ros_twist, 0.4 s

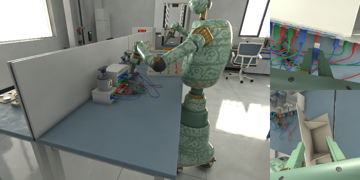R 353 -458 314, 35 55 -75, 26 -83 -49, 50. L 517 194 138, 26 -1 -97, 0 -100 1, 14. Base. Camera 131 1314 499, 28 -87 -40, -95 -31 1

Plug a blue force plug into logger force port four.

right_twist: {linear: {x: 0.000, y: 0.000, z: 0.000}, angular: {x: 0.00, y: 0.00, z: 0.00}}
right_gripper: {position: 0.050}
left_twist: {linear: {x: 0.013, y: 0.000, z: -0.003}, angular: {x: 0.00, y: 0.00, z: 0.00}}
left_gripper: {position: 0.000}
cmd_vel: {linear: {x: 0.000, y: 0.000}, angular: {z: 0.000}}
